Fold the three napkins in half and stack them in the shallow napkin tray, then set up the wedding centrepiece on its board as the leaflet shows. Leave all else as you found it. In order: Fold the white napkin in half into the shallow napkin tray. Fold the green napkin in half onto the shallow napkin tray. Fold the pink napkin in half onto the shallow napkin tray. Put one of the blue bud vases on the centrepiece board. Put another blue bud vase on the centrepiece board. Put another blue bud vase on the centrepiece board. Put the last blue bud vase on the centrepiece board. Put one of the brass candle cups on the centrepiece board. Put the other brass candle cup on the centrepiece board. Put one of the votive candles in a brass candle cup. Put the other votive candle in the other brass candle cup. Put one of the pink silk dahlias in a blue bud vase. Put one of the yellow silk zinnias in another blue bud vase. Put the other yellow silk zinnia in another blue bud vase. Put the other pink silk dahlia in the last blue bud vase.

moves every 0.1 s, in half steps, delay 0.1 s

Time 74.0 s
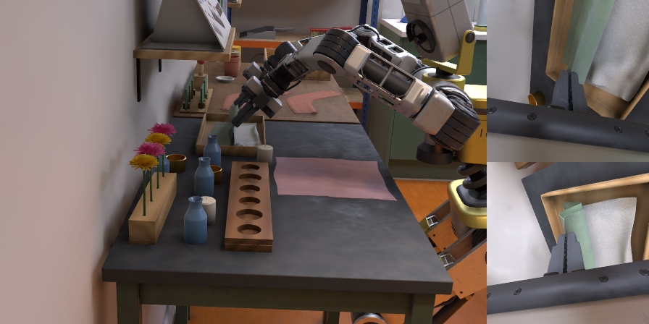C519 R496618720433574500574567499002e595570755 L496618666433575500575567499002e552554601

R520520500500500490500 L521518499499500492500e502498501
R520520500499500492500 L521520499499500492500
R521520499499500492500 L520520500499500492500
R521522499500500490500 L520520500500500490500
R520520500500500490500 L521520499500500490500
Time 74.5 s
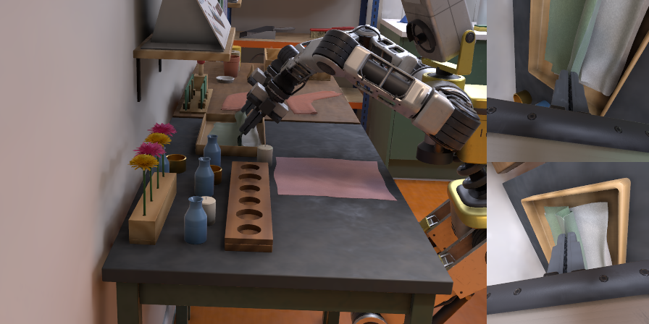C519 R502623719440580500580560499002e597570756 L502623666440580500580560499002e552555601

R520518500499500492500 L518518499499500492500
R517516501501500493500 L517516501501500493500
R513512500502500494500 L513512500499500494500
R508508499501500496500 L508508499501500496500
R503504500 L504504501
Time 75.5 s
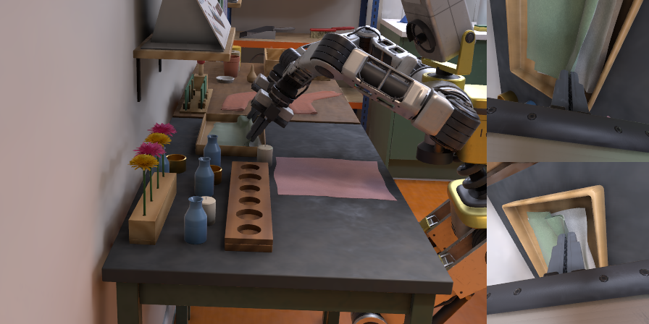C519 R507628719446584500584554499003e598571757 L506628666445584500584555499004e551557600

hold
L503498500
hold
L500500500
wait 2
R503494500 L503496500
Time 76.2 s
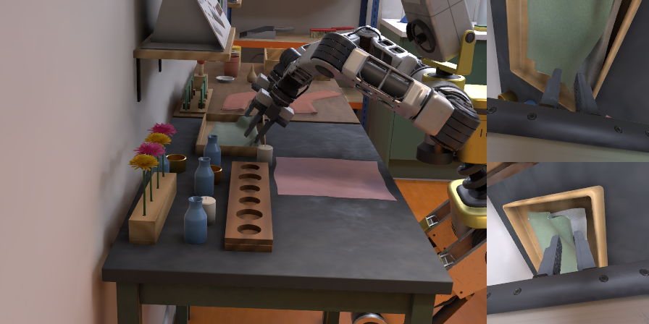C519 R507627720446584500584554499020e598571757 L507627666445584500584555499020e551556600

R507488501 L507490501
R514480501 L514480501
R517476501 L519476502
R521474499 L521474499
R524476498500500500503 L522476497501500498503
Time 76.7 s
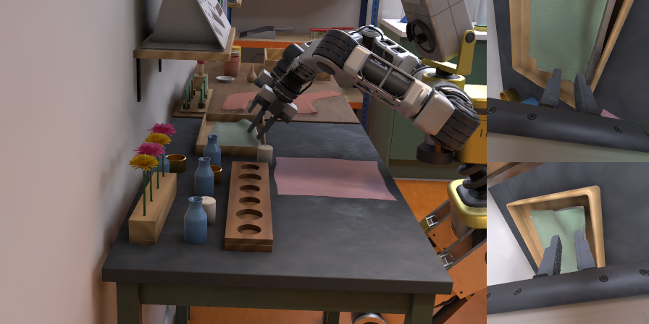C519 R510624720445584500584555499020e600570758 L510624667445584500584555499020e552554600

R529476492500500497500 L529476492
R534478486501500493504 L534478486501500496504
R541480476501500488500 L541480476499498489500
R549482467500500484503 L549480467498500483504
R554480456499500482500e497474490 L555482459500500480500
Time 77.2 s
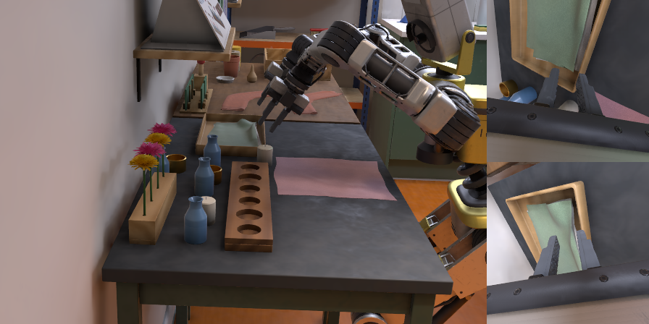C519 R518618717449586501586551499027e604569759 L518618664449586500586551500027e554549595

R558482452499500479504 L557482453500500477503
R557486450500500477500 L555486449500500477500
R552490449502500478500 L553490448499500479503
R548496446501500483500 L548496446499500482500e506490447
R544500443500500484505 L543500445500500484500
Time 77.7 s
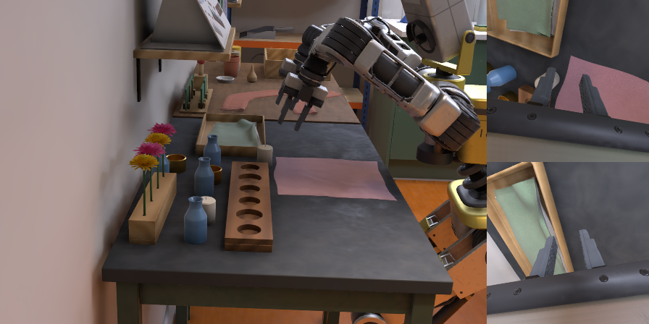C519 R533613704466594501594534499034e602562756 L533613651466594501594534499037e554546580

R541502438500500484500 L541504438498500486500
R538504428500500484500 L538504428498500486504
R537508420498502486500e458466457 L537506420500500484500
R538510416498502486504e455464450 L537508414500500484503
R537510414500500487500e453468443 L533510412498500486500
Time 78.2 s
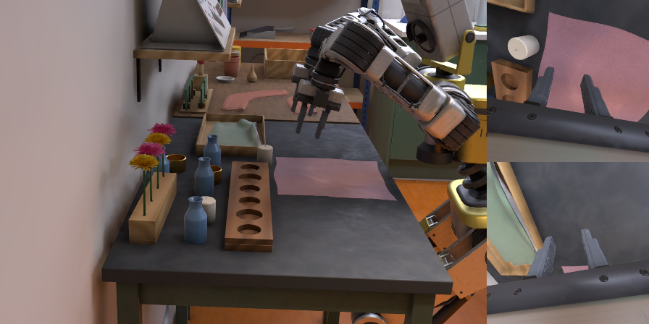C519 R544614686479598501598521499039e593555748 L544614633479598501598521499041e557546562

R533510412499500489500 L532512413499500489500
R529512414499500489500 L530512417499500489500
R528512418499500489505 L528512418499500489504e537528420
R525514426499500489500 L524514424499502489500e538530428
R522514433499500492500 L519514434499502492500e536532437
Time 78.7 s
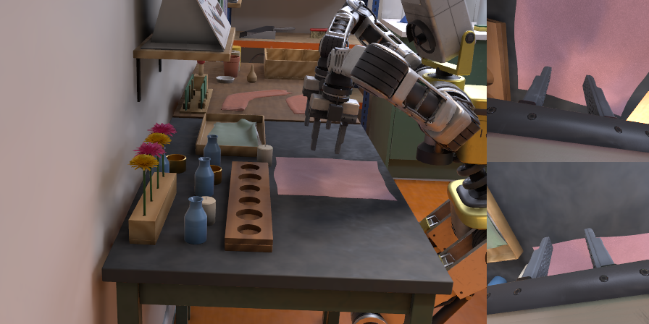C519 R553617664490600501599510498048e580548731 L553617610490599500599510499048e565553539

R516516447499500492500 L515516445499500492500e531530451
R512516456499500494500 L512516456499500492503
R509520466499500494500 L509520466
R505524474498500496503 L507526475498500496500
R505530481498500496500 L505530481498498496500
